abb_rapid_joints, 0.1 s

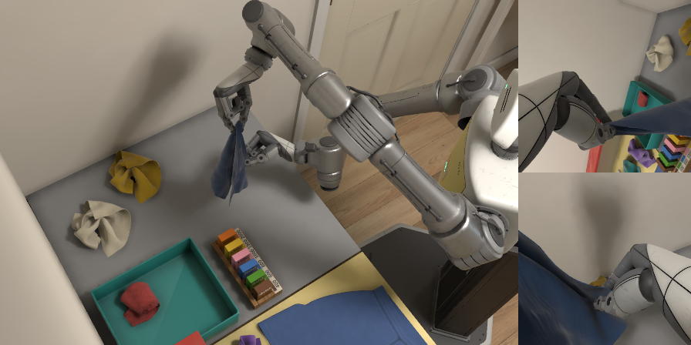R joints 46 15 -58 111 -24 -83 145, 655 83 159, 67 69 -28, 72 -69 4, 0, tips 17 41 135, 18 57 136, 7 48 68, -11 46 60. L joints 130 26 -115 55 -90 109 -127, 658 122 362, -31 60 -74, -83 -54 -9, 0, tips 17 -42 133, 18 -57 134, 7 -48 68, -11 -47 60. Torso joints 577. Base. Camera 452 919 1504, 9 -52 -85, -96 -26 6
T_ROB_R: MoveAbsJ [45.9,15.2,-58.3,111.1,-24.0,-83.4,145.0], vmax, fine, tool0;
T_ROB_R: g_MoveTo 0.0;
T_ROB_R: Set_thumb [16.9,41.2,135.3];
T_ROB_R: Set_index [17.9,56.7,136.0];
T_ROB_R: Set_middle [6.7,48.3,67.7];
T_ROB_R: Set_ring [-10.9,45.9,60.2];
T_ROB_L: MoveAbsJ [130.2,25.8,-115.3,55.2,-89.6,109.4,-126.8], vmax, fine, tool0;
T_ROB_L: g_MoveTo 0.0;
T_ROB_L: Set_thumb [17.1,-41.6,133.4];
T_ROB_L: Set_index [17.9,-57.1,134.5];
T_ROB_L: Set_middle [7.0,-48.4,67.6];
T_ROB_L: Set_ring [-11.2,-46.8,60.4];
Set_torso [577.3];
Set_base [0.0,0.0,0.0];

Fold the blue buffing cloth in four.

T_ROB_R: MoveAbsJ [47.0,18.2,-57.5,113.8,-19.1,-83.5,140.7], vmax, fine, tool0;
T_ROB_R: Set_thumb [19.4,62.3,127.6];
T_ROB_R: Set_index [21.6,35.6,127.2];
T_ROB_R: Set_middle [6.7,47.9,68.0];
T_ROB_R: Set_ring [-10.9,45.6,60.6];
T_ROB_L: MoveAbsJ [131.3,27.3,-116.5,57.6,-87.1,107.1,-125.2], vmax, fine, tool0;
T_ROB_L: g_MoveTo 0.5;
T_ROB_L: Set_thumb [18.1,-55.5,128.4];
T_ROB_L: Set_index [20.0,-43.2,128.6];
T_ROB_L: Set_middle [6.9,-47.8,68.2];
T_ROB_L: Set_ring [-11.1,-46.8,60.4];
